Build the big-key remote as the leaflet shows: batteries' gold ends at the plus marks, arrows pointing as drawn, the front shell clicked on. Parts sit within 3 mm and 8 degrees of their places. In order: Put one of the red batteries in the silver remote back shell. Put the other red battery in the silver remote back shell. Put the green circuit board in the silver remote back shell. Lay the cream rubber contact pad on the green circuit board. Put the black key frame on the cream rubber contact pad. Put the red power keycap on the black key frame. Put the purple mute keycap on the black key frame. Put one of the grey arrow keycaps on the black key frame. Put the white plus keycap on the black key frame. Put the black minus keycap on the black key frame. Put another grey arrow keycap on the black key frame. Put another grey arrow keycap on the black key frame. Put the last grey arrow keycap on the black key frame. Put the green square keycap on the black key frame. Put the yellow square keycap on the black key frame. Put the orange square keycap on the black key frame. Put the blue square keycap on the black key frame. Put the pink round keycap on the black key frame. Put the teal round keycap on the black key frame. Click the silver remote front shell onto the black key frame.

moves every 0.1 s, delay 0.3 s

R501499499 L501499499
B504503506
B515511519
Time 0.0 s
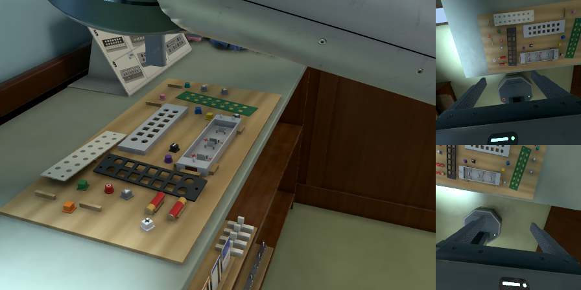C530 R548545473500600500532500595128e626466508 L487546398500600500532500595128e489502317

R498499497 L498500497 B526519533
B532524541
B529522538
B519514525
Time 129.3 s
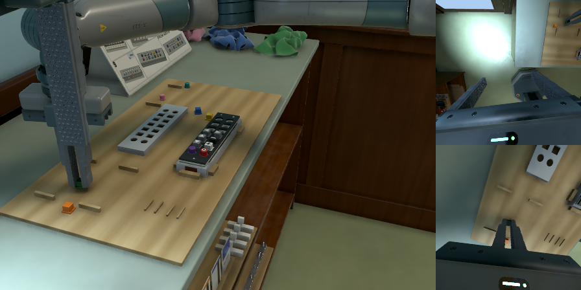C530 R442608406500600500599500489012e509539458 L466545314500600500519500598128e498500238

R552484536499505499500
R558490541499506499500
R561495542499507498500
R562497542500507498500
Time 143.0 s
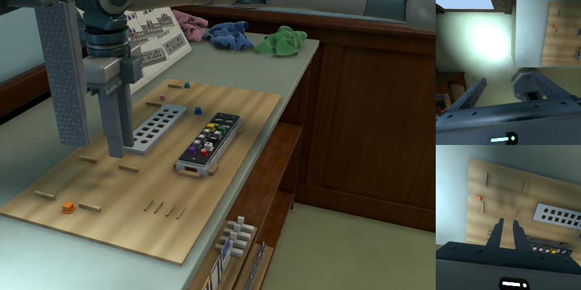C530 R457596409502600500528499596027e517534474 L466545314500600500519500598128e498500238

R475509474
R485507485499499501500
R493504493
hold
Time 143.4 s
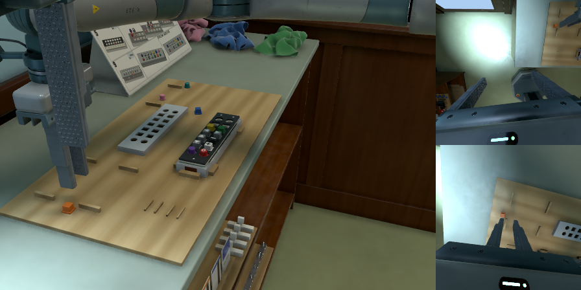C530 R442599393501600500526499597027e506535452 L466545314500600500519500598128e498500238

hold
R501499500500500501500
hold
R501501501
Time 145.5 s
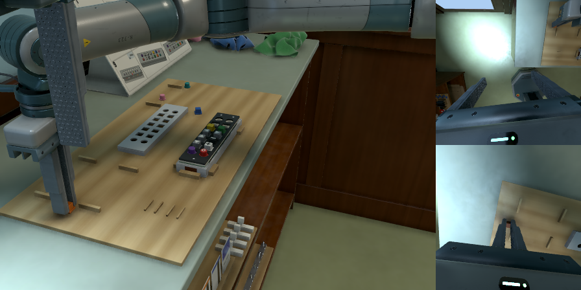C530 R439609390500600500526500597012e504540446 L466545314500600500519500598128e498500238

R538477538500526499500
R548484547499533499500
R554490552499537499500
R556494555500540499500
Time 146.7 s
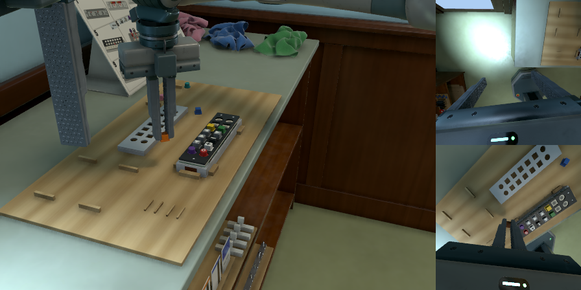C530 R478596428499600500595501533012e533535493 L467546314500600500519500598128e498500238

R542502540500530499500
R531505529500522499500
R521507520500515499500
R512509511
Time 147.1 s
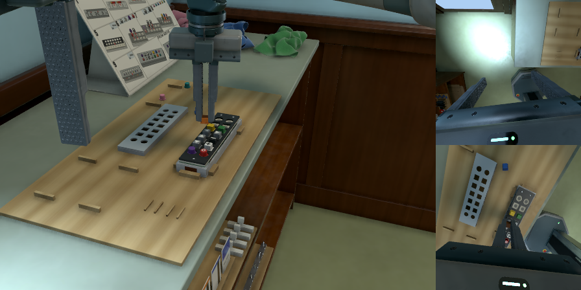C530 R497596446499600500599501487012e555535509 L467545314500600500519500598128e498500238

R506509505
R503509501
R502507500
hold
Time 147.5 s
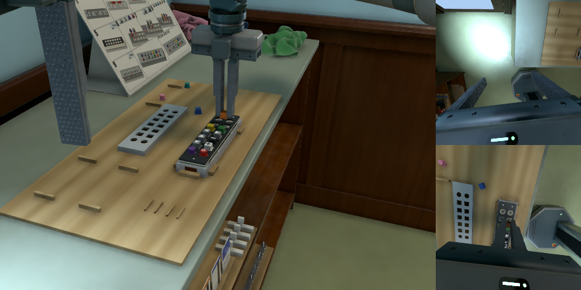C530 R505598455500600500594500467012e566536514 L467545314500600500519500598128e498500238

hold
hold
hold
R500500499500501500500
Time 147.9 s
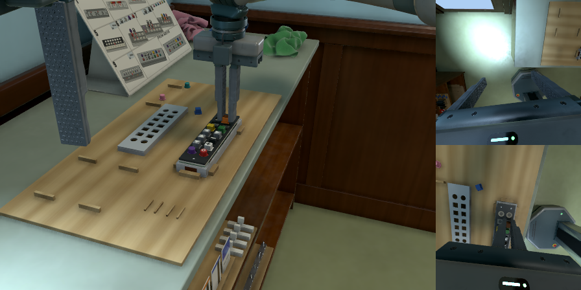C530 R506601455500600500594500467012e567537514 L467545314500600500519500598128e498500238

R501501499
R501503499
R501504499
R501504500
R501503500
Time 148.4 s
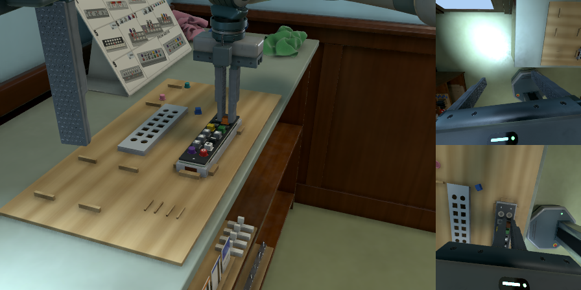C530 R506602455500600500594500466012e567538514 L467545314500600500519500598128e498500238

R501503500
R501503500
hold
R501502500
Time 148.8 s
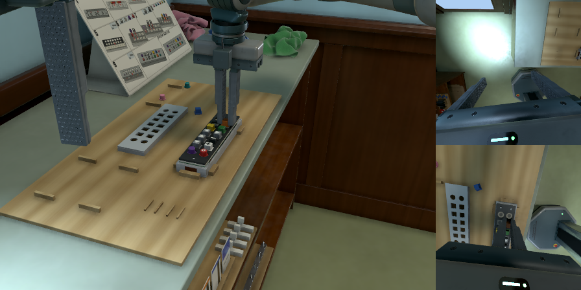C530 R506603455500600500594500466012e567538514 L467545314500600500519500598128e498500238

hold
hold
hold
R501499500500500500514
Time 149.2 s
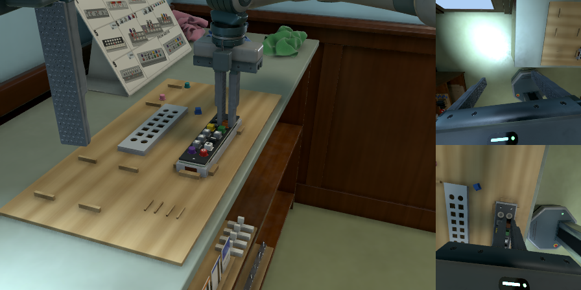C530 R506604455500600500594500466012e567539514 L467545314500600500519500598128e498500238

R501499500500500500507
R501498500
R501494499e499495500
R501489499
R501484499
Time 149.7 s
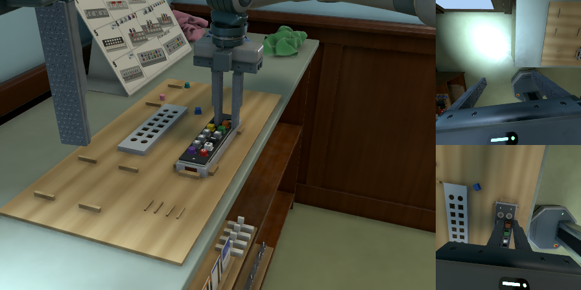C530 R506604455500600500594500466026e567539514 L467545314500600500519500598128e498500238

R500481500
R498482504500504500500
R495487509500510500508
R490493518500521500500
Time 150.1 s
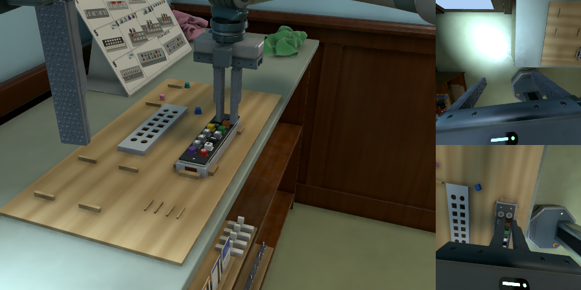C530 R506602455500600500594500466019e567537514 L467545314500600500519500598128e498500238

R485497527500531500500
R481499535501539500500
R478501539501543500500
R477503541501545500500
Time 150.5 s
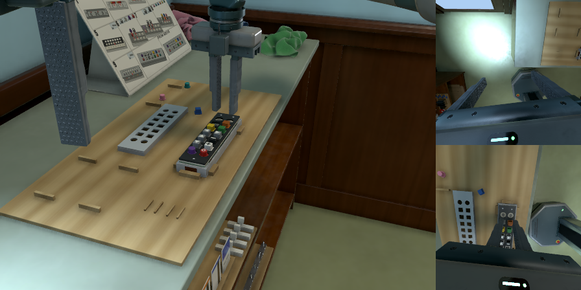C530 R504597458500600500590500456027e567535514 L467545314500600500519500598128e498500238

R477505540500545501500e500499500
R480506536501540501500
R483506530501534501500
R488506522501525500500
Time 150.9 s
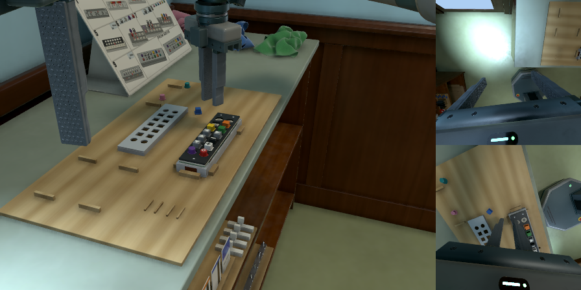C530 R497597470501600500559499420027e569535515 L467545314500600500519500598128e498500238

R492505515501517500500
R496503508501509501500
hold
hold
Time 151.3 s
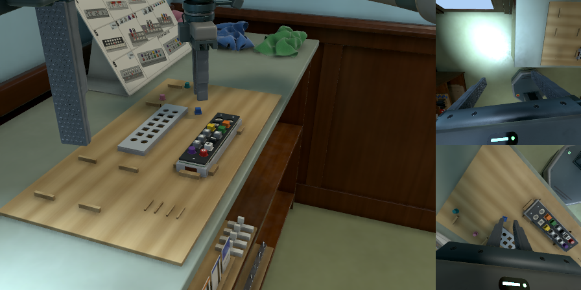C530 R491600481501600500521499402027e569535515 L467545314500600500519500598128e498500238

hold
R500509499500501500500
R500519499
R500523499
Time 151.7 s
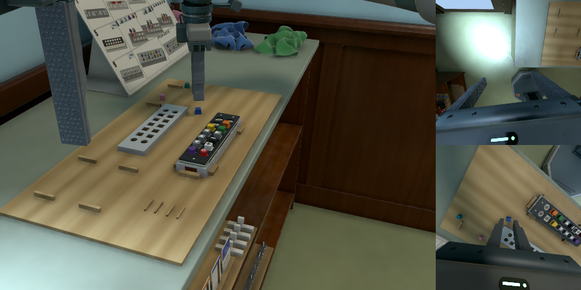C530 R490601483500600500513500401027e569536515 L467545314500600500519500598128e498500238

R501520499
R501514499
R501508499
hold
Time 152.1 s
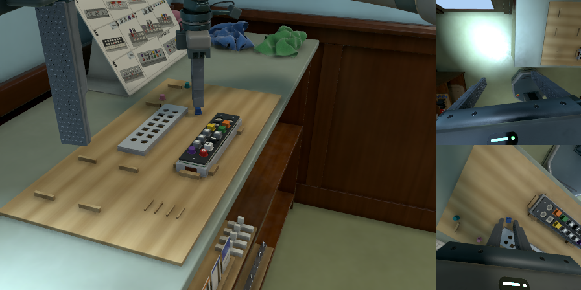C530 R490606483501600500512500401027e569538514 L467545314500600500519500598128e498500238

R501501500500500500480
hold
hold
hold
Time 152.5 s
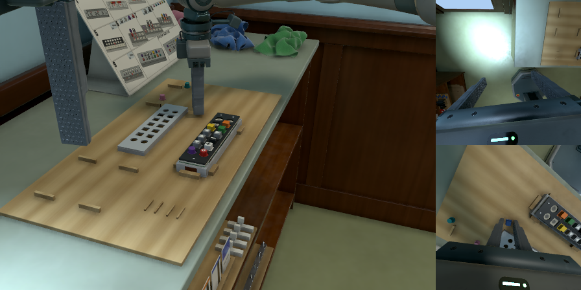C530 R490610483500600500512500401027e569539514 L467545314500600500519500598128e498500238

R500498499
hold
hold
hold
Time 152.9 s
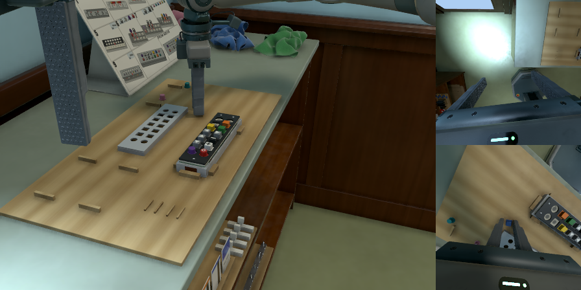C530 R490610483501600500512500401013e569539514 L467545314500600500519500598128e498500238

R501498499
R501491499
R502483499
R503474495500503501500
R506470488500506500500
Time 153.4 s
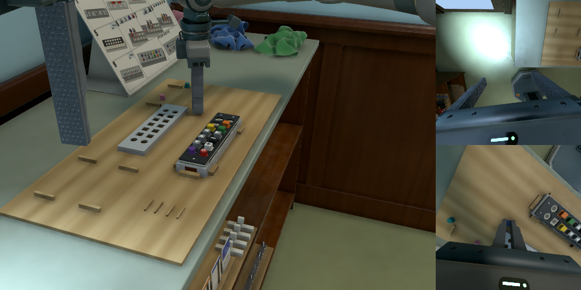C530 R489610483501600500512500401012e568539514 L467545314500600500519500598128e498500238

R510471476500512500500
R515477464500517499500
R518484455500522500500
R520489451500524500500e489495496
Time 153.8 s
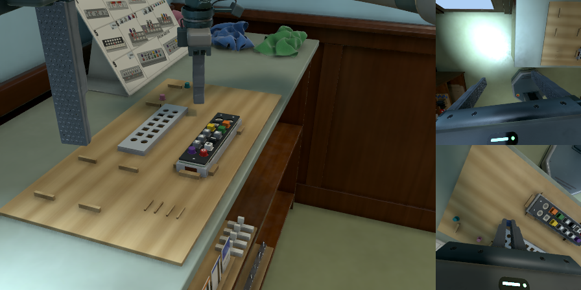C530 R490602481500600500508500400012e569537515 L467545314500600500519500598128e498500238

R519495454499522500500
R517500461499519499500
R512504471499514499500
R509507480499510499500
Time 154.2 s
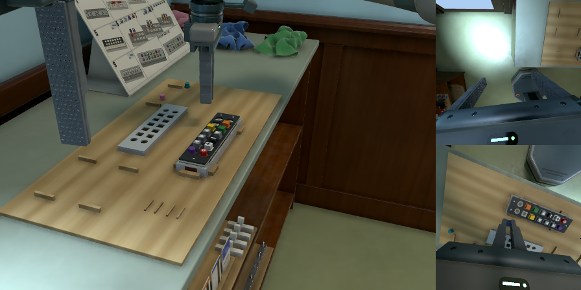C530 R496597466499600501483501401012e567535514 L467545314500600500519500598128e498500238

R505509488
R503509494
R501508498500501500500
R501506500
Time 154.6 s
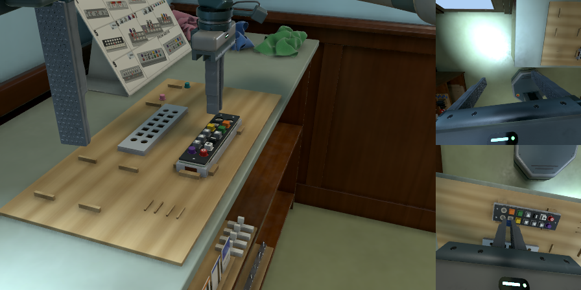C530 R500599457500600500467500406012e563536512 L466545314500600500519500598128e498500238

R501504500
hold
hold
hold
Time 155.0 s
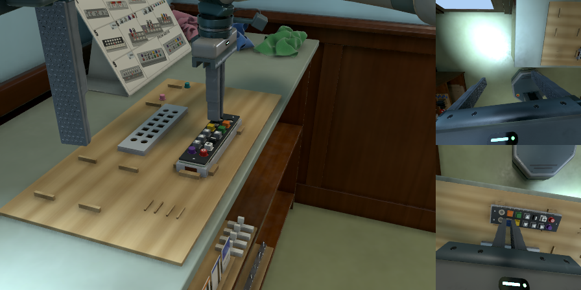C530 R500601456501600500466500406012e563537512 L467545314500600500519500598128e498500238

R500499499
R499500499
R499501499
R500503500
R500503499
R501502498500500501500
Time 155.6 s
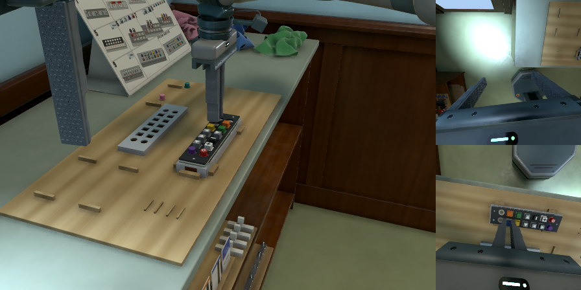C530 R500602456501600500466500406012e563537512 L467545314500600500519500598128e498500238

R501502498
R502502499
R502503500
R501503500
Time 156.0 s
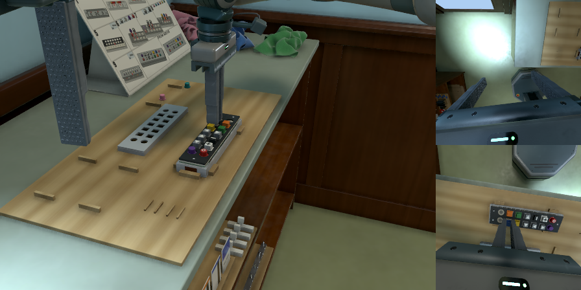C530 R499603456500600500466500406012e563538512 L467545314500600500519500598128e498500238

hold
hold
hold
R501499500500500500514
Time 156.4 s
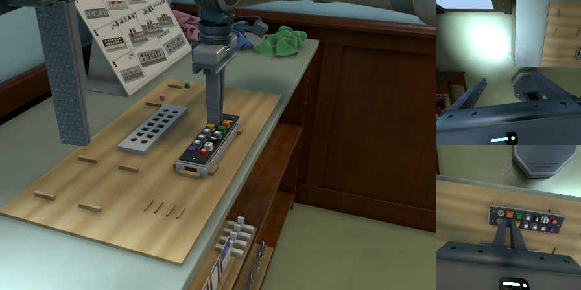C530 R500604456500600500466500406012e563538512 L467545314500600500519500598128e498500238

R501499500500500500503
R501498500
R501494500
R501488500
R501481500
R500478501
R497481505500498500500
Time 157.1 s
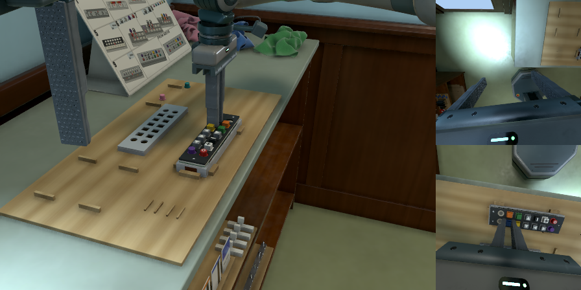C530 R500604456500600500466500406015e563538512 L467545314500600500519500598128e498500238

R492486512501497500512
R483492524500494500500
R475495535500491500500
R468498545500488500500
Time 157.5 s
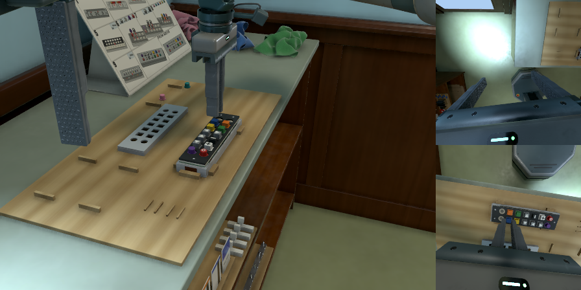C530 R499597457500600500467500406015e563536512 L467545314500600500519500598128e498500238

R464499551501487500500
R462500554501486500500
R461502554501486501500e487497494
R461504554501486501500
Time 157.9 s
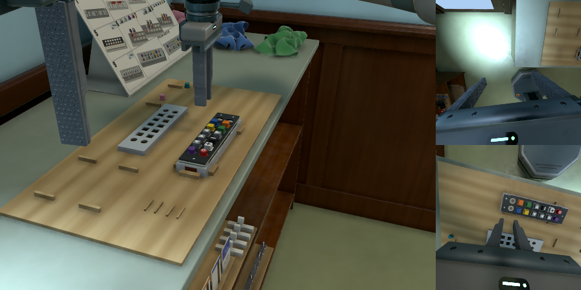C530 R492596467500600499475499403027e563535513 L467545314500600500519500598128e498500238

R461506554501486501500
R465508548501488501500
R471509541501490501500
R479509529501492501500
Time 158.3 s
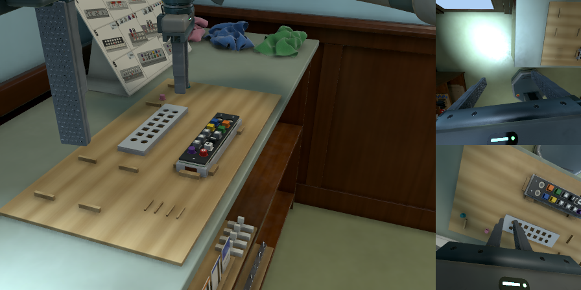C530 R479597485501600499491499400027e560535511 L467545314500600500519500598128e498500238

R487507520501494501500
R493504511
hold
hold
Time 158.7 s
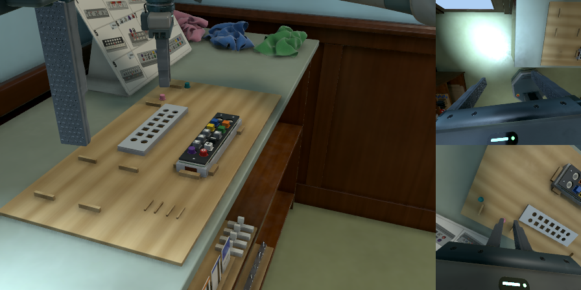C530 R468600500501600499504499400027e553535507 L466545314500600500519500598128e498500238

hold
hold
R501509499
R500519498
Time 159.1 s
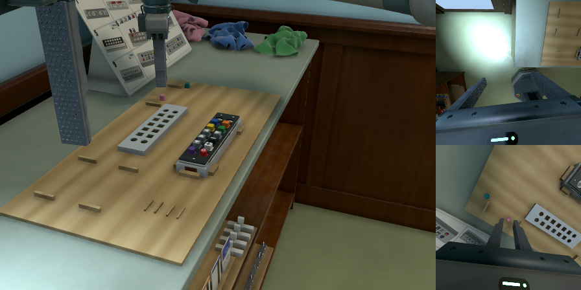C530 R466601503500600500507500400027e552536506 L467545314500600500519500598128e498500238

R500523499
R500520499
R501514499
R501508499
hold
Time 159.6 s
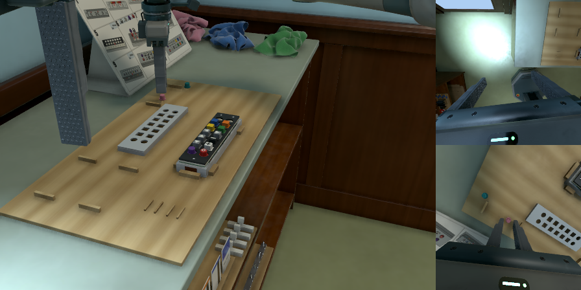C530 R466606503500600500507500400027e551538506 L467545314500600500519500598128e498500238

R501500499500500501480
R501499499
hold
hold
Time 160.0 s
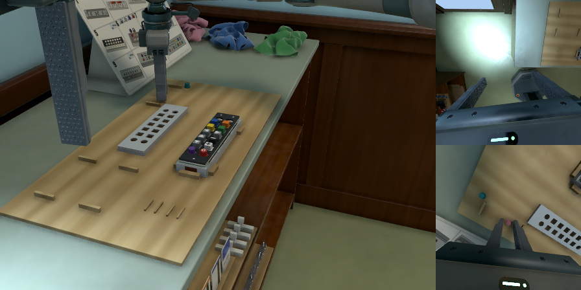C530 R466610503500600500507500400027e551540506 L467545314500600500519500598128e498500238

R501498499
R501491499
R502482499
R506473494500495500500
R513469486500489499500
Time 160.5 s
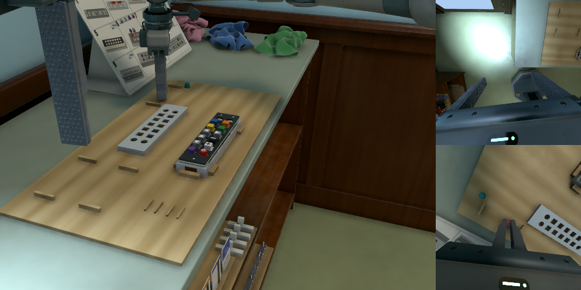C530 R466610503499600500507500400012e552540506 L467545314500600500519500598128e498500238

R524471473500478499500
R536477460500468499500
R545484449500460500500
R551489443500455500500
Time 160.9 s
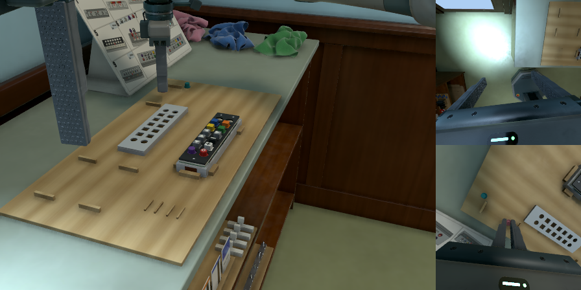C530 R468603501499600500512500401012e553537507 L467545314500600500519500598128e498500238

R554494440499452499500e522498510
R554497440499452498500e518498508
R549500446499456498500e510498504
R541502455499463499500
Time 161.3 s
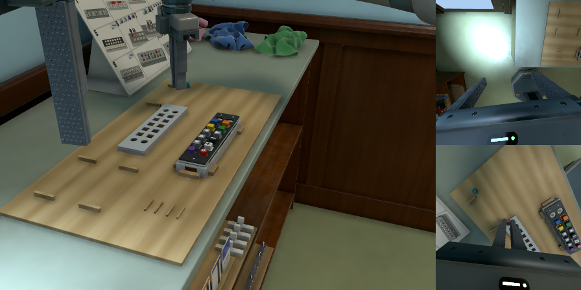C530 R480597486499600501551502414012e562535512 L467545314500600500519500598128e498500238

R530505467499473499500
R521507477499482499500
R512509486499490499500
R506510493
